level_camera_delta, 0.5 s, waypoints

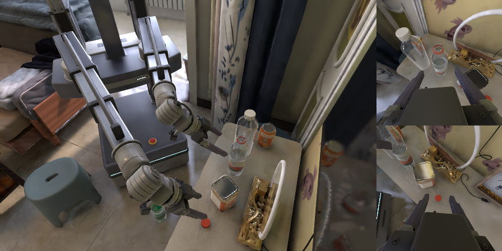R 7 639 257, 52 85 12, 22 0 -98, 52. L 88 611 466, 68 73 7, 10 0 -100, 80. Camera 809, -3 74 67, 100 4 0

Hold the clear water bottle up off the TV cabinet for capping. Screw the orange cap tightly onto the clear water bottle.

R500527500 L499528500
